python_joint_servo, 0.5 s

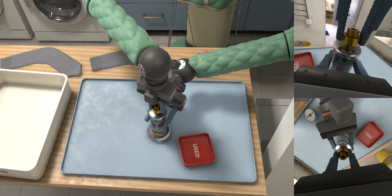R joints 100 6 -90 62 -82 95 -118, 921 129 170, 0 0 -100, 9 100 0, 30. L joints 103 40 -116 109 10 -59 -76, 934 129 97, 96 -9 -26, -9 -100 0, 57. Torso joints 507. Camera 1428 386 1023, -50 -29 -82, -42 90 -6
right.servo_j([1.750, 0.113, -1.571, 1.090, -1.429, 1.664, -2.066])
right.gripper.move(0.030)
left.servo_j([1.802, 0.691, -2.019, 1.902, 0.168, -1.023, -1.325])
left.gripper.move(0.057)
torso.move(0.507)

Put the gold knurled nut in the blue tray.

right.servo_j([1.762, 0.162, -1.567, 1.126, -1.417, 1.674, -1.942])
right.gripper.move(0.000)
left.servo_j([1.799, 0.690, -2.020, 1.900, 0.167, -1.023, -1.323])
left.gripper.move(0.047)
